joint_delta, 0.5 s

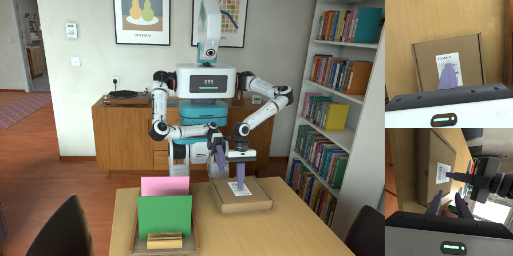R joints 51 9 -107 112 -17 -106 12, 434 18 118, 91 1 -41, 41 0 91, 40. L joints 88 19 -113 88 -107 62 76, 532 74 69, 26 0 -97, -1 -100 0, 0. Torso joints 371. Base. Camera 1519 -357 730, -92 19 -35, 19 98 3

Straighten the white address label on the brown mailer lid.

R557671520659518523475519 L507509502527496509517500 B500500500
